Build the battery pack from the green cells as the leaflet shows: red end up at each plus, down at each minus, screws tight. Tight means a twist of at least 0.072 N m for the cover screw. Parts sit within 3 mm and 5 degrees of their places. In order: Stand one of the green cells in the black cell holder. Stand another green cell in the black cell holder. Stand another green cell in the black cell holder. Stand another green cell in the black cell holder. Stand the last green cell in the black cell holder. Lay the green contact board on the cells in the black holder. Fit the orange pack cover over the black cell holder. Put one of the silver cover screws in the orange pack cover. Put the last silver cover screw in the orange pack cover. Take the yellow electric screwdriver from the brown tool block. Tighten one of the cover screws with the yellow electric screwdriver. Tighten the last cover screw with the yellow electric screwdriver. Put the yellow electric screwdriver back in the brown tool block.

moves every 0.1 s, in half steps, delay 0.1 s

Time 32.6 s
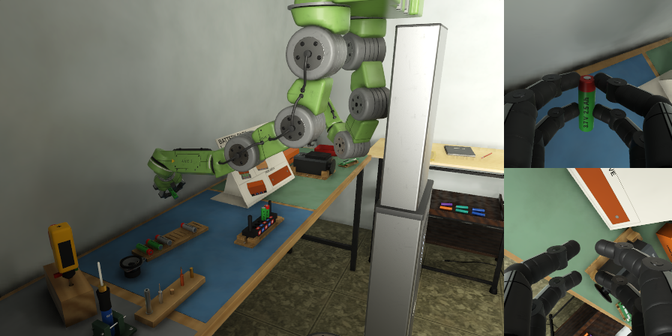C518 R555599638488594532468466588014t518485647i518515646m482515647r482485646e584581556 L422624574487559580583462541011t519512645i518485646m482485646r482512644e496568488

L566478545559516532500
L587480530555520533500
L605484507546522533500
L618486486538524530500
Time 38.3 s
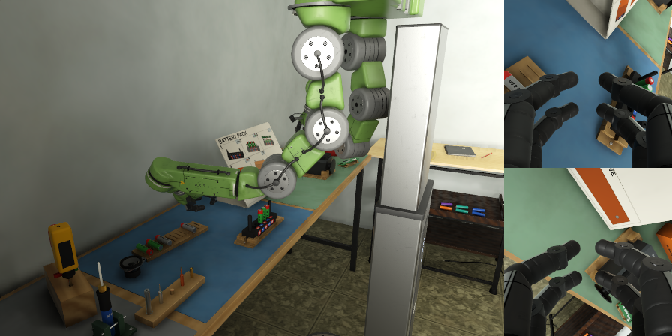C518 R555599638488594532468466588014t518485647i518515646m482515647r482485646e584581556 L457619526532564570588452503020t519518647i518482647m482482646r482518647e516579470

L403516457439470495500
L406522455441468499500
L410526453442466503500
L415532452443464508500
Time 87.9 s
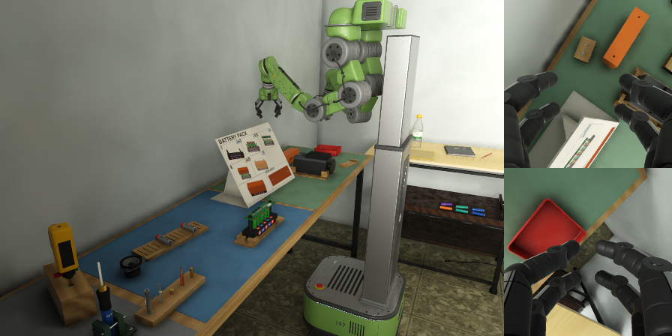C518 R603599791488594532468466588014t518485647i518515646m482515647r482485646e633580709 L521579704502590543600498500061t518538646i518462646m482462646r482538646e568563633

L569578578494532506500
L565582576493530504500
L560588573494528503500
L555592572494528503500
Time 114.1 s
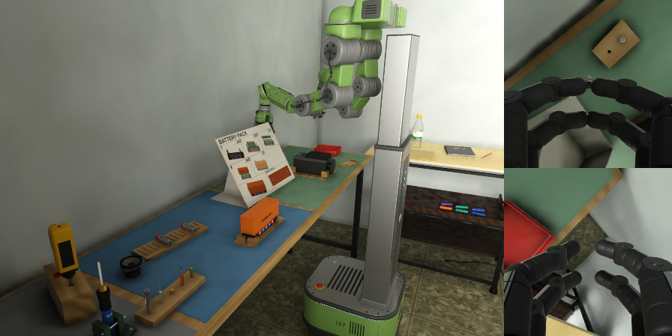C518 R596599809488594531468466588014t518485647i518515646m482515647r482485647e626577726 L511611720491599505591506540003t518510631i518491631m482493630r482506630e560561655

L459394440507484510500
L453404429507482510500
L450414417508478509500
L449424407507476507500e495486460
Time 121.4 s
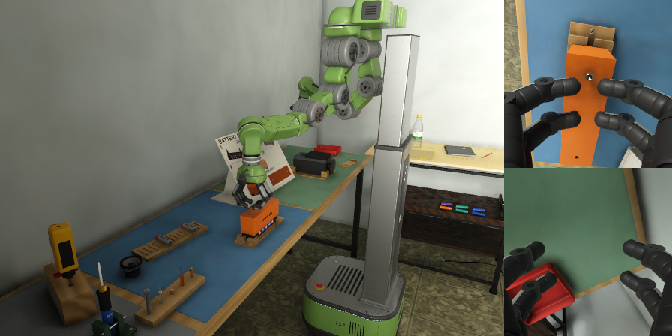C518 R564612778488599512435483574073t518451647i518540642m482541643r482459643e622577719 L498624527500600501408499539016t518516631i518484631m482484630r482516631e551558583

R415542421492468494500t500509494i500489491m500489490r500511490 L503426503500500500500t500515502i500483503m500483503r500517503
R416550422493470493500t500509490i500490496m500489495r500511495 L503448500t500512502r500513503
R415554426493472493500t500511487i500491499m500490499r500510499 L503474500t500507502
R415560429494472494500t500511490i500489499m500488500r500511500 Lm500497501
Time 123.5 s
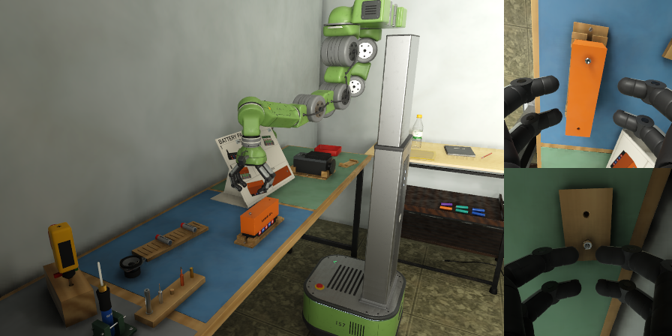C518 R520643742500600501406500533014t518485631i518515630m482515630r482485631e593574718 L498611527500600501408499539053t518534634i518466634m482466634r482534634e551553583

R503508500
R501514499499502501500
R501516499
R501514501
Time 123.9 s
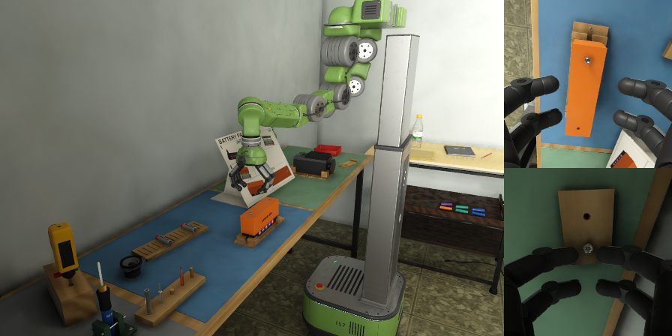C518 R520645742500600500406500534014t518485631i518515630m482515630r482485631e593574718 L498611527500600501408499539053t518534634i518466634m482466634r482534634e551554583

hold
hold
R501498501500500500500
Rt500506500i500495500m500495500r500505500
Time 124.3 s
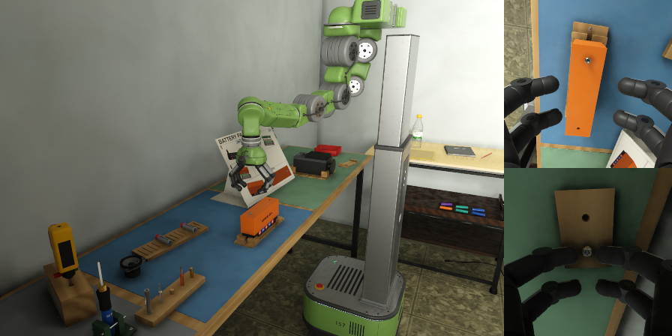C518 R520647742500600500406500534014t518485631i518515630m482515630r482485631e593574718 L498611527500600500408499539053t518534634i518466634m482466634r482534634e551554583

hold
Rt500505500i500495500r500505500
Rt500504500i500495500m500495500r500505500
Rt500503500i500495500m500495500r500505500
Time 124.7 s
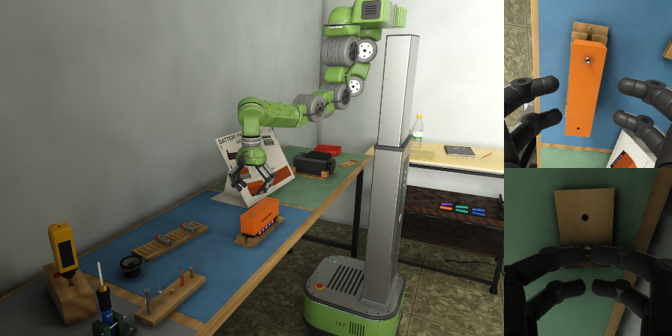C518 R520647742500600500406500534004t518490631i518510631m482511630r482490631e593574719 L498611527500600501408499539053t518534634i518466634m482466634r482534634e551554583

Rt500498500i500500499r500505500
R503500500t500501498i500497498m500500499r500501499
Rt500502498i500497498m500499499r500501498
Ri500496499
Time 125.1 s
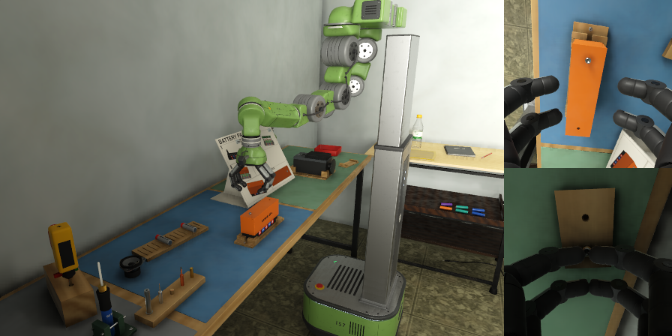C518 R520647742500600500406500534003t518490631i518509631m482508630r482493631e593574718 L498611527500600501408499539053t518534634i518466634m482466634r482534634e551554583

hold
R503494500
R503488500
R503482500
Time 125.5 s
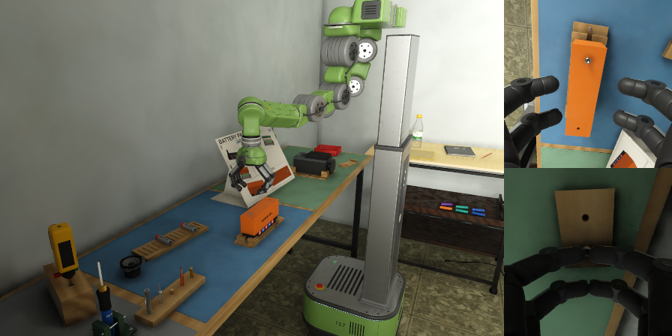C518 R520646742500600500406500534003t518490631i518509631m482507630r482493630e593574718 L498611527500600501408499539053t518534634i518466634m482466634r482534634e551554583

R503482500
R503484500
hold
hold
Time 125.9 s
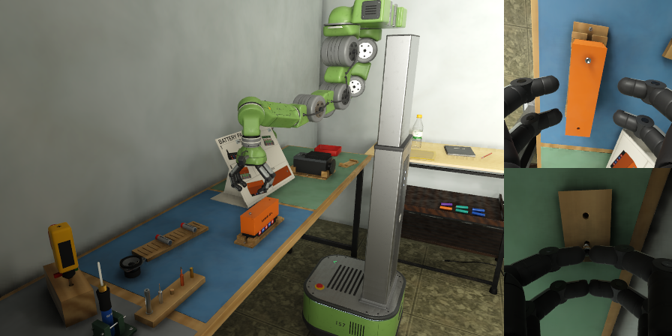C518 R520643742500600500406500534003t518490631i518509632m482507630r482493630e593573718 L498611527500600501408499539053t518534634i518466634m482466634r482534634e551554583

hold
R507490502
R516478499500504500500
R537460492500510500500
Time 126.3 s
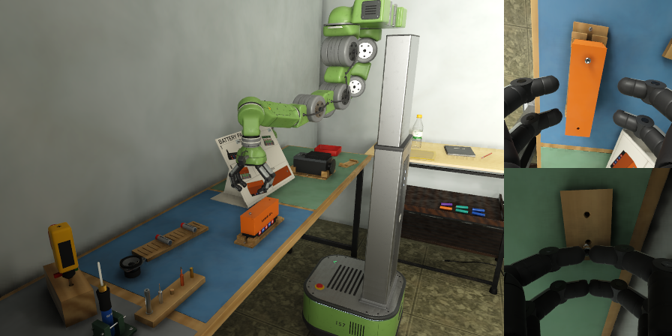C518 R520642742500600500406500534003t518490631i518509632m482507630r482493630e594573718 L498611527500600500408500539053t518534634i518466634m482466634r482534634e551554583

R560444487500516500500
R584436483499522499500
R598434480499524499500
R605436476500526497500
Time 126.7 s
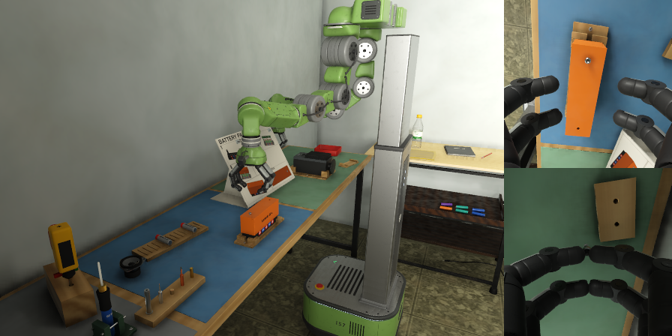C518 R533631739499600500411500546003t518490631i518509632m482507630r482493630e604575715 L498611527500600501408499539053t518534634i518466634m482466634r482534634e551554583

R608438474500526497500
R608440474499524499500
R609442472499524499500
R605446473500524497500e587478469
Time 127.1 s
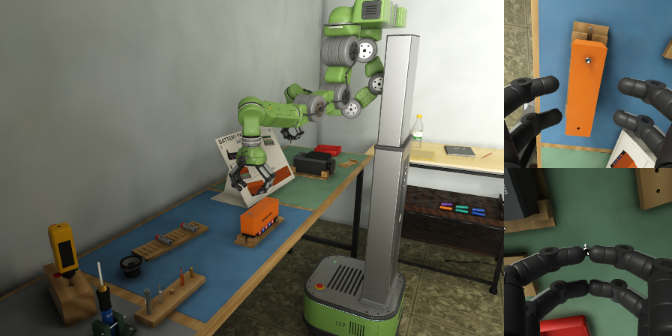C518 R555618734499600500420499560003t518490631i518509632m482507630r482493630e624574709 L498611527500600501408499539053t518534634i518466634m482466634r482534634e551554583

R597452473500522497500
R572464480499516499500
R551476487499512499500
R526490495
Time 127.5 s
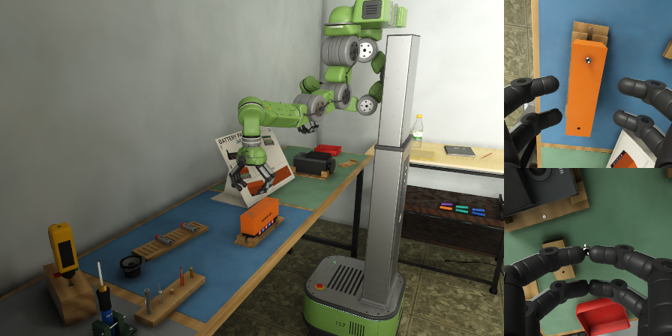C518 R572609729499600501429499571003t518490631i518509632m482507630r482493630e640569702 L498611527500600501408499539053t518534634i518466634m482466634r482534634e551553583

R510498499
hold
R501500501499500499500
hold
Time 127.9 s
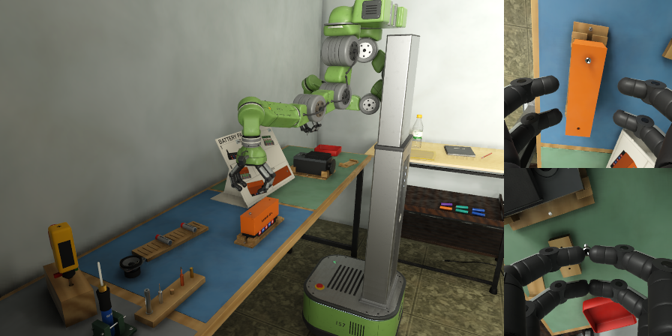C518 R574608728500600501431499572003t518490631i518509632m482507630r482493630e643568701 L498611527500600501408499539053t518534634i518466634m482466634r482534634e551553583

hold
hold
B500502500
B499506500
B497511500
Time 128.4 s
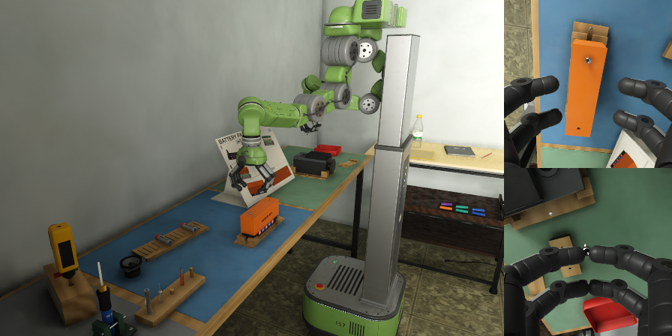C518 R574608728500600500431500572003t518490631i518509632m482507630r482493630e643567701 L498611527500600500408499539053t518534634i518466634m482466634r482534634e551553583

B495516500
B494520500
B493524500
B492528500
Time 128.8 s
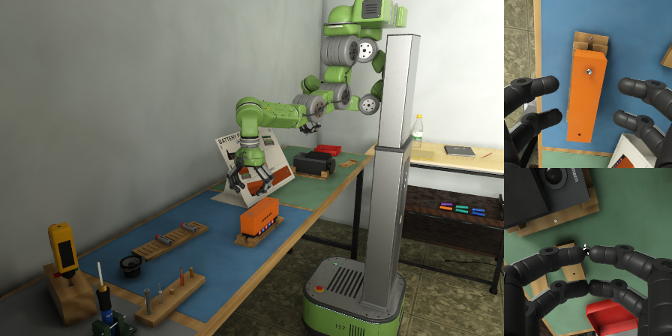C518 R572608723500600500431500572003t518490631i518509632m482507630r482493630e641567695 L497610522500600500408500539053t518534634i518466634m482466634r482534634e550553577

B491533500
B491537500
B490540500
B488544500
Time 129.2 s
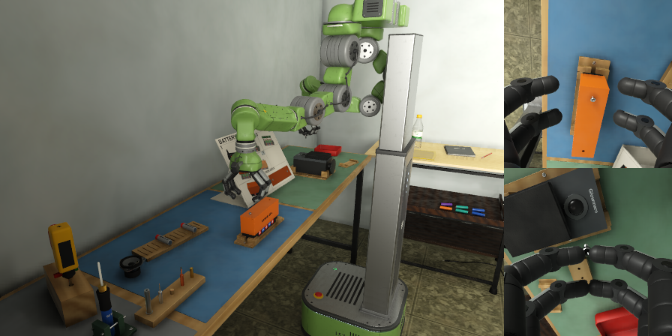C518 R569608710500600500431500572003t518490631i518509632m482507630r482493630e638567682 L493610509500600500408499539053t518534634i518466634m482466634r482534634e546553564

B487547500
B486551500
B486553500
B485556500
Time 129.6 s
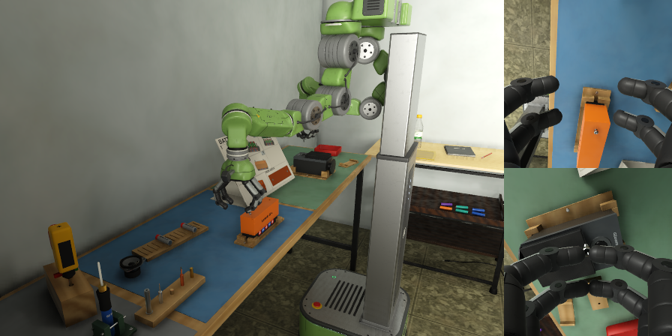C518 R564608690500600500431500572003t518490631i518509632m482507630r482493630e633567663 L488611489500600500408499539053t518534634i518466634m482466634r482534634e541553545

B484558500
B483560500
B483562500
B483564500
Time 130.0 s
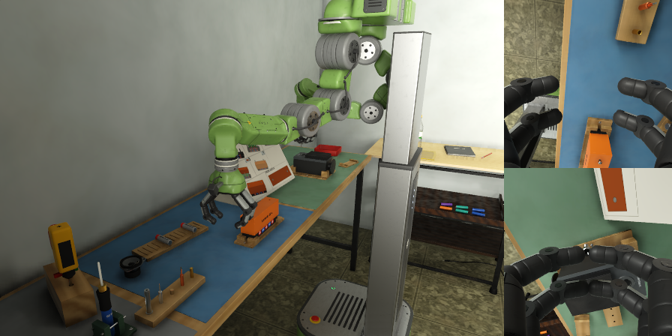C518 R558608667500600500431500572003t518490631i518509632m482507630r482493630e627567640 L482611466500600500408500539053t518534634i518466634m482466634r482534634e535553521

B483565500
B483565500
B482566500
B482566500
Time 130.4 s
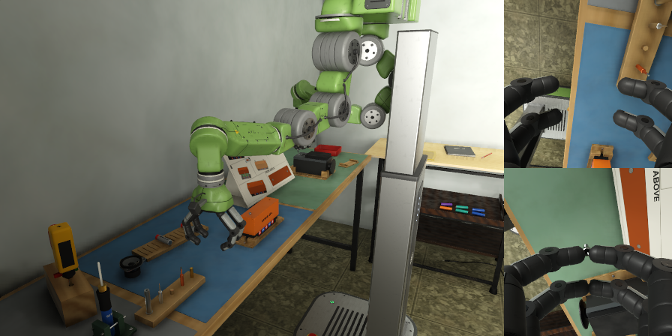C518 R551608640500600500431500572003t518490631i518509632m482507630r482493630e620567613 L475611439500600501408499539053t518534634i518466634m482466634r482534634e528553495

B482566500
B482565500
B482565500
B483564500
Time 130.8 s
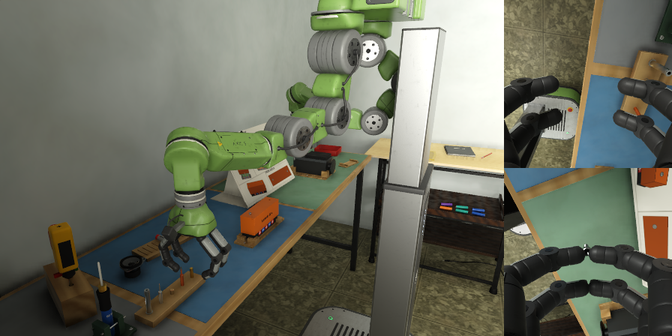C518 R544608613500600500431500572003t518490631i518509632m482507630r482493630e613567586 L468611412500600501408499539053t518534634i518466634m482466634r482534634e521553467

B484562500
B484560500
B484558500
B484557500
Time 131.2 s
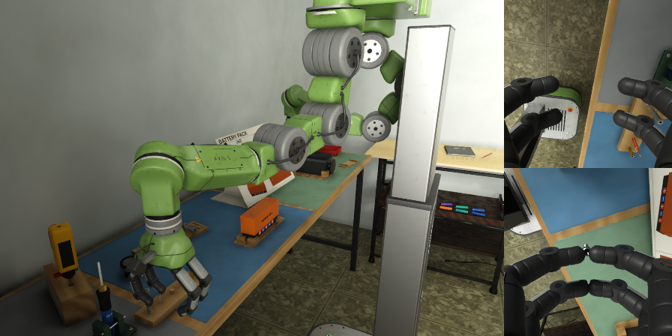C518 R537608587500600500431500572003t518490631i518509632m482507630r482493630e606567560 L461611386500600501408499539053t518534634i518466634m482466634r482534634e514553442

B485554499
B486551499
B488547500
B489544501
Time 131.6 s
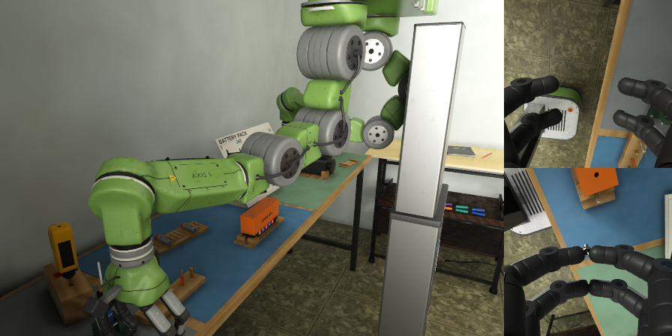C518 R532608564500600500431500572003t518490631i518509632m482507630r482493630e600567537 L455611363500600501408499539053t518534634i518466634m482466634r482534634e509553419

B489541500
B490537500
B491533500
B492529500
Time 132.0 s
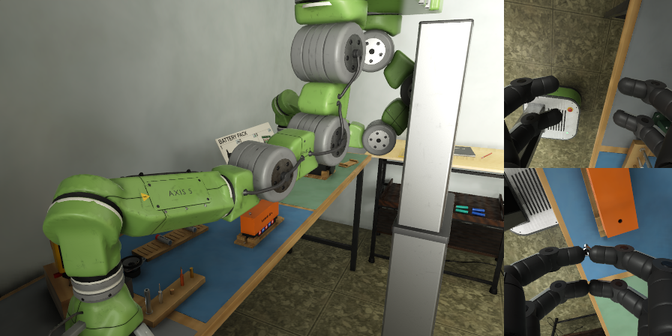C518 R527608547500600500431500572003t518490631i518509632m482507630r482493630e596567520 L451611346500600501408499539053t518534634i518466634m482466634r482534634e504553402

B493525500
B494520500
B496516500
B497511500
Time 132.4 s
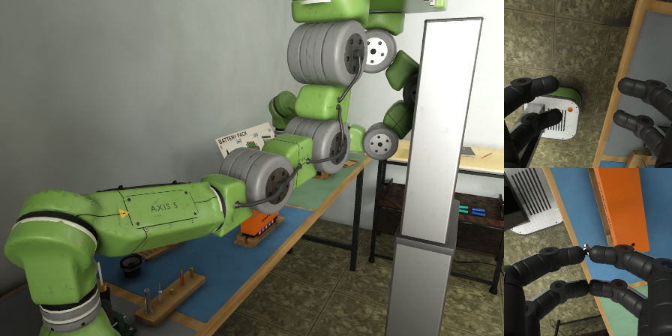C518 R524608537500600500431500572003t518490631i518509632m482507630r482493630e593567510 L448611336500600501408499539053t518534634i518466634m482466634r482534634e501553392

B498507500
hold
hold
hold
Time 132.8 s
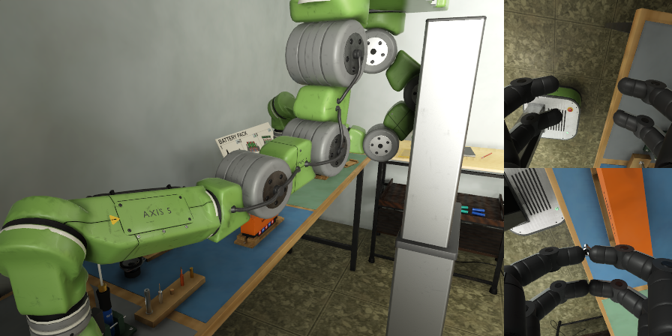C518 R523608533500600500431500572003t518490631i518509632m482507630r482493630e592567506 L447611332500600501408499539053t518534634i518466634m482466634r482534634e501553388

hold
hold
hold
R500504506507502504500
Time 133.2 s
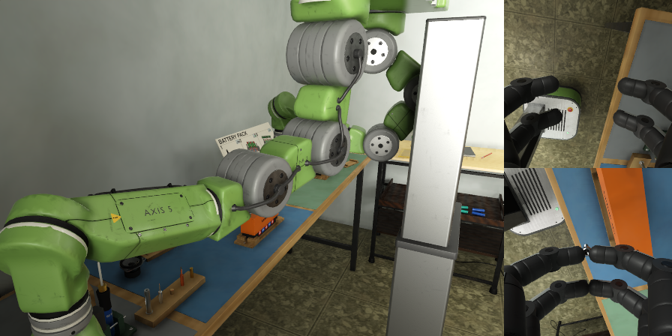C518 R523608534500600500431500572003t518490631i518509632m482507630r482493630e592567506 L447611333500600500408499539053t518534634i518466634m482466634r482534634e500553388

R498510513518508510500
R495518524531516517500
R491526534538524522500
R489528544532534525500
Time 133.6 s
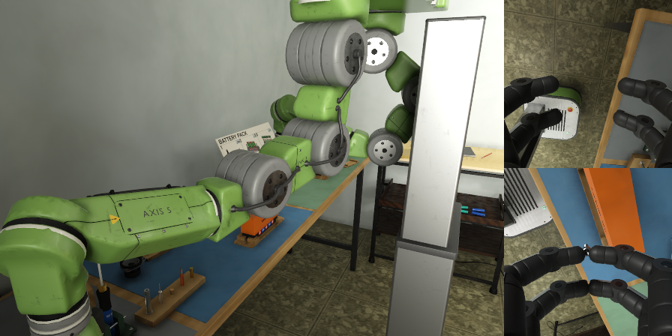C518 R522610536494599512435487575003t518490631i518509632m482507630r482493630e596572506 L447611332500600501408499539053t518534634i518466634m482466634r482534634e500553388

R489530549521544524500
R489530549503552517500
R491528548484556510500
R494524542470556501500
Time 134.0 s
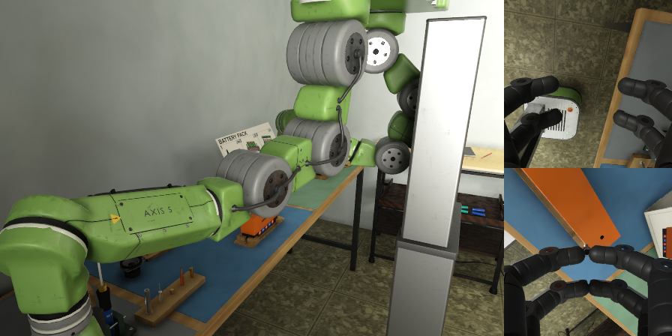C518 R519616546487595529463468587003t518490631i518509632m482507630r482493630e599577505 L447611332500600501408499539053t518534634i518466634m482466634r482534634e500553388

R497524537462554495500
R497524528462546492500
R498524521469536491500
R501522513480522494500
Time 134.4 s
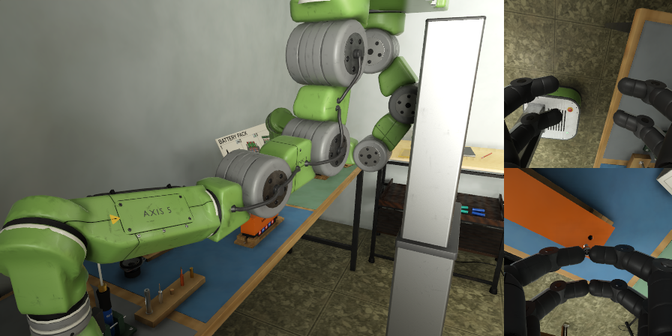C518 R518621553496600509498491600003t518490631i518509632m482507630r482493630e585575509 L447611332500600501408499539053t518534634i518466634m482466634r482534634e500553388

R501516507492510497500
R503508503
R503502500500500500500
hold
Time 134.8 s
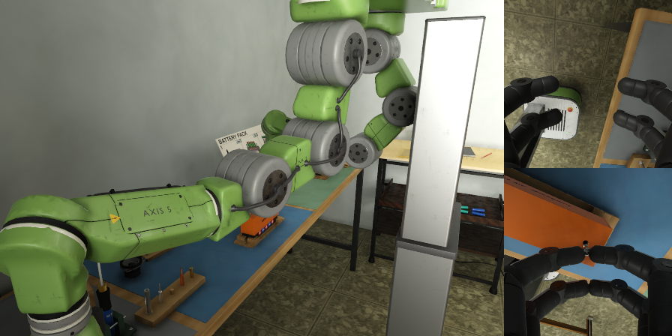C518 R518625554500600500508500600003t518490631i518509632m482507630r482493630e581574512 L447611332500600500408499539053t518534634i518466634m482466634r482534634e500553388

R503500500
hold
hold
R503500503
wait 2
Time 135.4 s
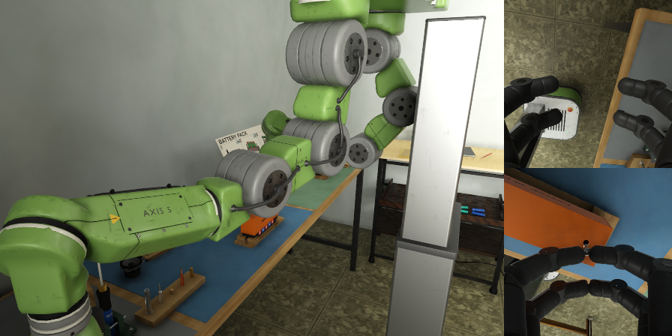C518 R518625554500600500508500600003t518490631i518509632m482507630r482493630e581574511 L447611332500600500408499539053t518534634i518466634m482466634r482534634e500553388

hold
R503502500501500501500
R503506500504500504500
R501512499
R501514499503500503500
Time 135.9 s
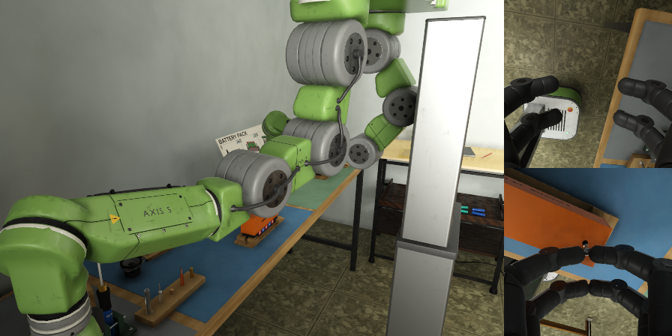C518 R518626554499600501508499600003t518490631i518509632m482507630r482493630e582575511 L447611332500600501408499539053t518534634i518466634m482466634r482534634e500553388

R503514500
R503510500
R501504501
hold
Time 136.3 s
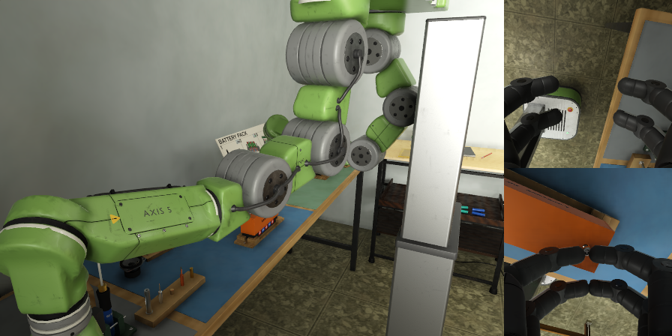C518 R518629554498600503508498600003t518490631i518509632m482507630r482493630e583576510 L447611332500600501408499539053t518534634i518466634m482466634r482534634e500553388

hold
hold
Lt500502502i500498502m500498502r500502502
Lt500509507i500490508m500489508r500511508
Lt500520512i500476513m500475513r500524513
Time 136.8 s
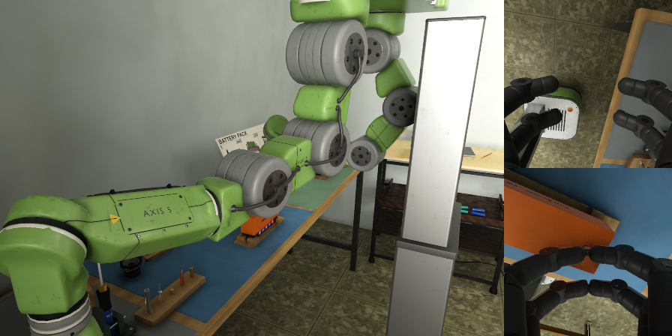C518 R518629554498600503508497600003t518490631i518509632m482507630r482493630e583576510 L447611332500600501408499539054t518535634i518465635m482466634r482535634e500553388

Lt500533510i500467510m500467510r500533510
Lt500525506i500473504m500473504r500527504
Lt500518500i500485500m500485500r500515500
Lt500507499
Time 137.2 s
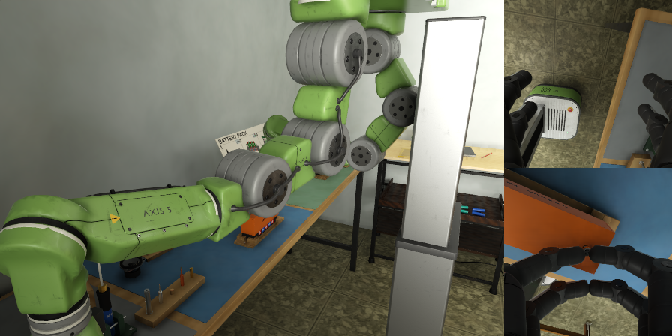C518 R518629554498600503508497600003t518490631i518509632m482507630r482493630e583576510 L447611332500600501408499539120t519567648i518431647m482431647r482569647e500553388

hold
hold
Rt500501500i500498499r500501500 L496494510500508500500t500490500i500506500m500506500r500494500
Rt500500499i500499500m500499500r500501500 L485488522499520499500t500487500i500511500m500512500r500488500
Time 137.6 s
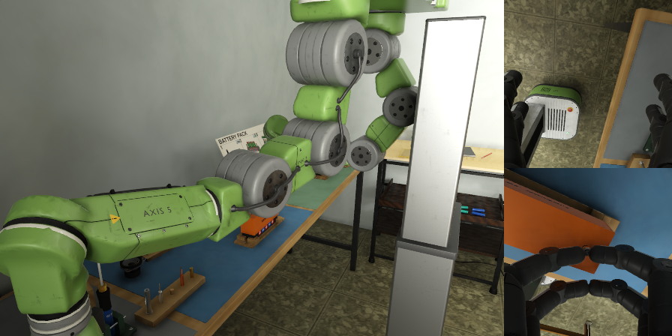C518 R518629554498600503508498600003t518490631i518509632m482507630r482493630e583576510 L447611332500600501408499539126t519574647i518426647m482426646r482574646e500553388

Rt500499500i500501500m500501500r500499500 L471478539497536497500t500489500i500511500m500512500r500488500
Rt500498500i500502500m500502500r500498500 L459472556496550496500t500493500i500510500m500511500r500489500
Rt500497500i500505500m500504500r500496500 L452466566496560496500t500495500i500510500m500511500r500488500
Rt500496500i500506499m500506500r500494500 L449462571496564496500t500495500i500510500m500512500r500488500
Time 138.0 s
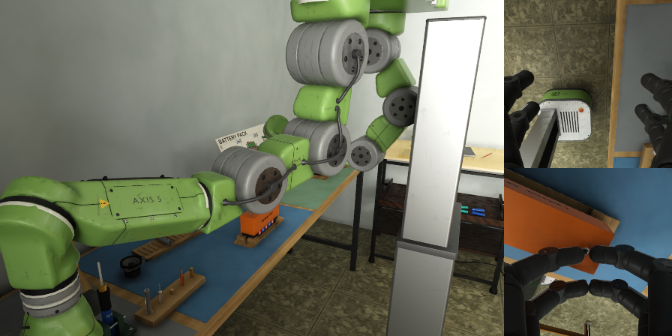C518 R518629554498600503508497600005t518489631i518510632m482508630r482492630e583576510 L442607339501600499419502559105t519560647i518439647m482440647r482560647e498553392

R503492500i500504499r500494500 L449458571497566494500t500495500i500510500m500511500r500488500
R501482504 L451460573497566494500t500494500i500510500m500512500r500488500
R497462517 L451460573497566494500t500493500i500510500m500512500r500489500
R490444535497498500500e466486525 L452460574497564494500t500492500i500511500m500505500r500495500e471490528
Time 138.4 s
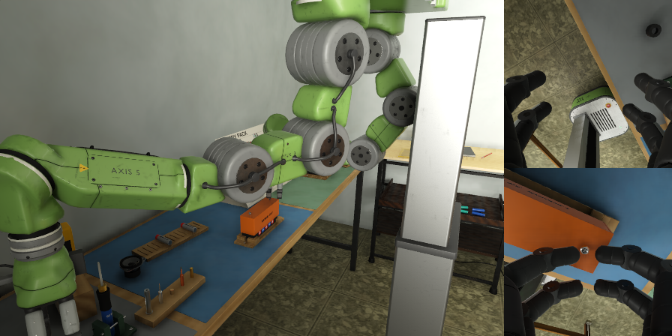C518 R518627554498600503508497600013t518485631i518515631m482514630r482486630e583575510 L431600354504600494454507589086t519553647i518451647m482454647r482545647e493550398

R481430560494496500500e446478544 L453460576500564494500t500491500i500504500m500505500r500496500e468490528
R475424583494494500500 L455462577500564494500t500491500i500505500
R477422597494492500500 L456462576499566496500t500502500r500497500
R483424603494490500500 L458464574499566496500t500501499i500507499m500505499r500495499
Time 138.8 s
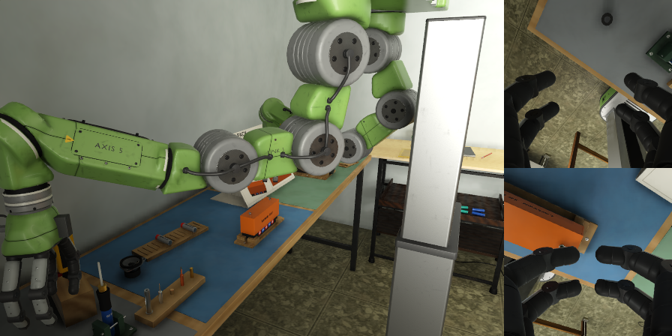C518 R514614565498600500506500600014t518485631i518515631m482514630r482485630e573571518 L421592369504599491499509600067t519542647i518460647m482461647r482539647e487548404

R501430605497488500500 L461464574499564496500t500496500i500501500m500501500r500499500
R524438599503484503500 L462468573500564494500t500495500i500502500m500503500r500498500
R557456584510480504500 L465472573500564494500t500499500i500498500m500498500r500502500e477474531
R584472566520476506500e511504511 L466474572499566496500t500499500i500501500m500500499r500499500e478474532
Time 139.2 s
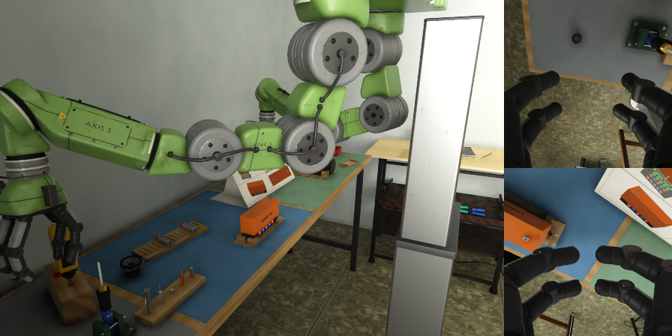C518 R513600586498600497497503600014t518485631i518515631m482514630r482485630e563561533 L411585385503599488545510589061t519540647i518463647m482464647r482536646e482545410

R608494540528474506500e559526460 L466476572500566497500t500498500i500499500m500498500r500502500
R621506519534474506500 L468480570500566497500r500501500
R623512501535476505500 L471486567497564497500
R612512492535478502500 L471490567497564497500
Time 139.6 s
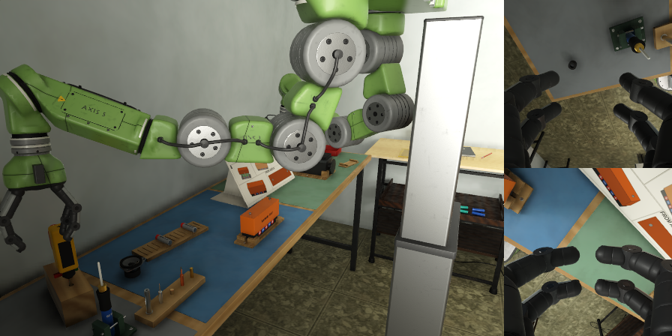C518 R533598597492599513480485597014t518485631i518515631m482514630r482485630e574566527 L404581399500599486581508559059t519538647i518463647m482463646r482537646e477541417

R586510489527484499500 L471492567497564497500
R558506491518490499500 L473498567497566497500
R530504496510494499500 L476504565496566499500
L479508565496566499500
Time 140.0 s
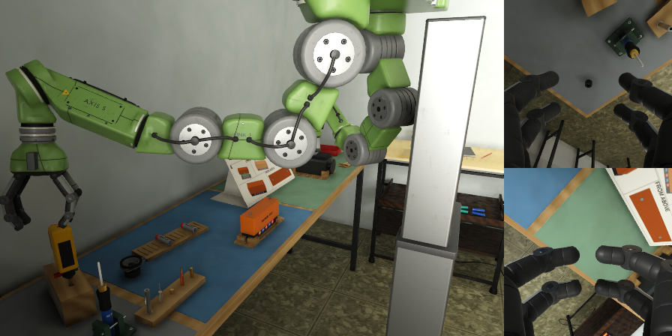C518 R550599596488595530469468590014t518485631i518515631m482514630r482485630e583574512 L398579411496599485597507522059t519538647i518463647m482462646r482537646e474542424

L483512561496566499500
Re500498503 L486514558494566500500e494530528
L486522555493564498500
L488528554492564500500
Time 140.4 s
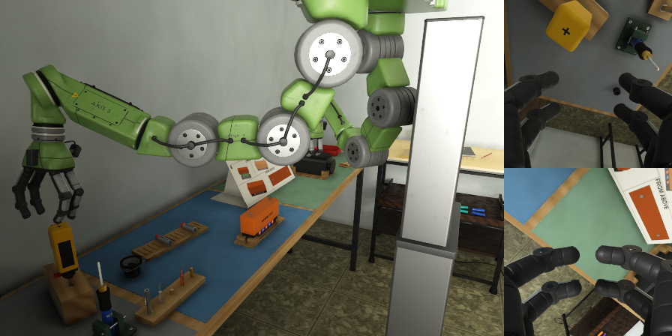C518 R552599596488594533467465588014t518485631i518515631m482514630r482485630e583575510 L393582424490598484597505475059t519538647i518463647m482462647r482537646e472546429

L491528548492562500500
L496530542492558500500
L498524532494544500500
L498516521497528500500
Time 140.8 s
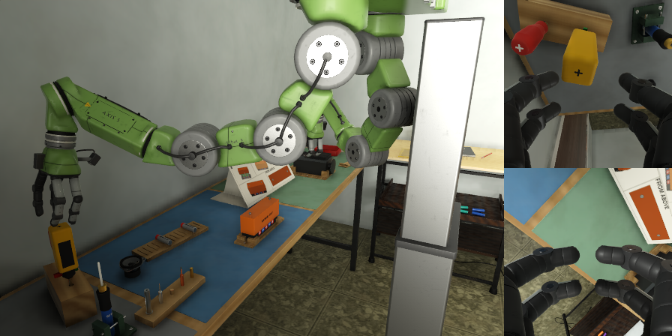C518 R552599595488594533468465588014t518485631i518515631m482514630r482485630e583575510 L390588436483597484573501432059t519538647i518463647m482462647r482537646e473552434

L501506510499514501500
L503502503
hold
L501498499500500500500
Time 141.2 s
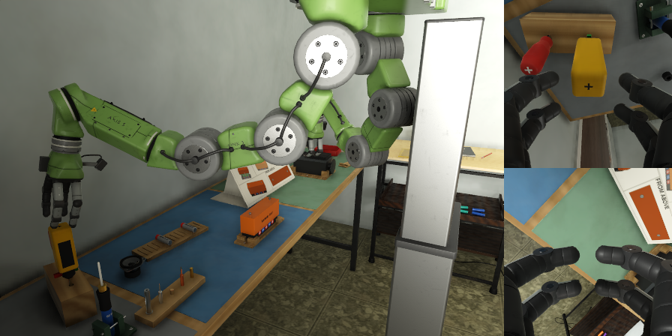C518 R552599595488594533468465588014t518485631i518515631m482514630r482485630e583575510 L390591439481597485563500423059t519538647i518463647m482462647r482537646e474554435

L501500499
L500510497
L500522497500498500500
L500544497
L501562496500498497500
